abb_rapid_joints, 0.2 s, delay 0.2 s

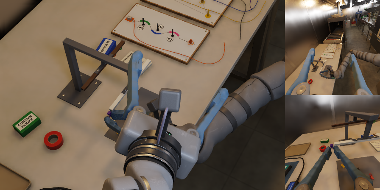R joints 68 36 -93 115 15 -81 -66, 647 -65 130, 94 19 -27, 20 -98 1, 9. L joints 93 30 -22 129 -124 102 -9, 356 20 603, 47 -85 -25, -87 -39 -31, 124. Camera 80 360 1142, 44 -42 -79, -74 -68 -5
T_ROB_R: MoveAbsJ [68.1,36.2,-92.8,115.3,14.9,-81.3,-66.3], vmax, fine, tool0;
T_ROB_R: g_MoveTo 8.6;
T_ROB_L: MoveAbsJ [93.1,29.7,-21.9,128.9,-124.5,101.7,-8.6], vmax, fine, tool0;
T_ROB_L: g_MoveTo 124.0;

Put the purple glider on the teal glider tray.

T_ROB_R: MoveAbsJ [74.8,38.0,-93.0,118.2,39.2,-81.4,-75.6], vmax, fine, tool0;
T_ROB_R: g_MoveTo 0.0;
T_ROB_L: MoveAbsJ [93.1,29.7,-21.8,128.9,-124.4,101.7,-8.7], vmax, fine, tool0;
